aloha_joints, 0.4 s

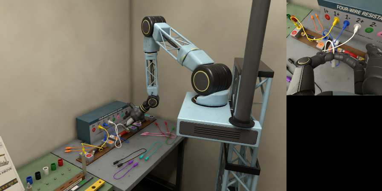R joints 40 60 -3 124 129 49 -86, 595 -284 131, 70 12 -71, 10 -99 -8, 0, tips 0 -12 158, 30 103 172, 0 8 161, -30 103 172. Torso joints 736. Base. Camera 78 1042 832, 26 -91 -32, -96 -28 1
[0.702, 1.047, -0.048, 2.159, 2.259, 0.858, -1.496, 0.00, 0.000, -0.012, 0.158, 0.030, 0.103, 0.172, 0.000, 0.008, 0.161, -0.030, 0.103, 0.172, 0.736, 0.000, 0.000, 0.000]

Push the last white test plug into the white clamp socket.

[0.811, 1.273, 0.043, 2.068, 2.283, 1.332, -1.707, 0.00, 0.000, 0.006, 0.145, 0.030, 0.100, 0.174, 0.000, -0.021, 0.138, -0.030, 0.100, 0.174, 0.736, 0.000, 0.000, 0.000]
